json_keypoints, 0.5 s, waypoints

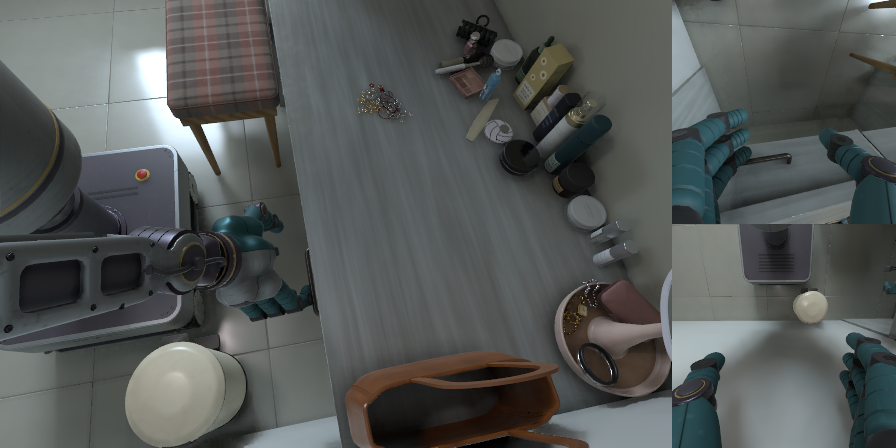R 550 56 1093, 0 0 -100, 0 100 0, 202, tips 0 -119 232, 37 116 235, 0 116 235, -37 116 235. L 310 598 674, -22 36 -91, -98 -6 21, 120, tips 0 76 232, 37 -72 234, 0 -73 234, -37 -73 235. Camera 551 634 1434, -37 11 -92, 18 98 5
{"right": {"points": [549.9, 55.8, 1212.6, 549.8, -55.2, 1092.8, 549.7, 166.5, 1092.5], "thumb": [0.0, -119.0, 232.1], "index": [36.8, 116.3, 234.7], "middle": [0.0, 116.3, 234.7], "ring": [-36.8, 116.3, 234.7]}, "left": {"points": [336.4, 555.0, 782.9, 242.0, 593.6, 688.5, 378.8, 601.8, 659.1], "thumb": [0.0, 75.9, 231.7], "index": [36.8, -72.5, 234.4], "middle": [0.0, -72.6, 234.5], "ring": [-36.8, -72.6, 234.5]}}

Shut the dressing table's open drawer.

{"right": {"points": [550.0, 55.2, 1212.7, 549.9, -55.7, 1092.8, 549.9, 166.0, 1092.6]}, "left": {"points": [337.1, 578.1, 784.2, 243.3, 617.0, 689.4, 380.3, 627.2, 661.6], "index": [36.9, -72.8, 234.4], "middle": [0.0, -72.3, 234.4], "ring": [-36.9, -75.0, 235.3]}}
